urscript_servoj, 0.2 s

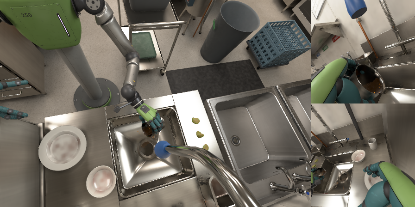R joints 69 49 -39 125 75 -83 105, 487 -99 341, 3 79 -61, 93 -25 -28, 96, tips 15 -12 123, 21 106 124, 4 106 125, -13 107 122, -28 104 102. L joints 29 27 -19 98 -16 -64 59, 695 337 126, 59 14 -80, -66 -48 -58, 66, tips 16 -6 124, 21 -86 125, 4 -88 125, -12 -89 121, -28 -87 110. Camera 799 205 882, -28 25 -93, 33 93 15
servoj([1.2025, 0.8544, -0.6750, 2.1739, 1.3008, -1.4416, 1.8301]) # right
rq_move(0) # right
set_thumb([0.015, -0.012, 0.123]) # right
set_index([0.021, 0.106, 0.124]) # right
set_middle([0.004, 0.106, 0.125]) # right
set_ring([-0.013, 0.107, 0.122]) # right
set_little([-0.028, 0.104, 0.102]) # right
servoj([0.5146, 0.4711, -0.3270, 1.7147, -0.2777, -1.1098, 1.0303]) # left
rq_move(79) # left
set_thumb([0.016, -0.006, 0.124]) # left
set_index([0.021, -0.086, 0.125]) # left
set_middle([0.004, -0.088, 0.125]) # left
set_ring([-0.012, -0.089, 0.121]) # left
set_little([-0.028, -0.087, 0.110]) # left

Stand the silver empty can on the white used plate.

servoj([0.5043, 0.4150, -0.3183, 1.7798, -0.2056, -1.1190, 1.0636]) # left
rq_move(119) # left
set_thumb([0.016, -0.027, 0.123]) # left
set_index([0.021, -0.074, 0.125]) # left
set_middle([0.004, -0.081, 0.124]) # left
set_ring([-0.012, -0.086, 0.121]) # left
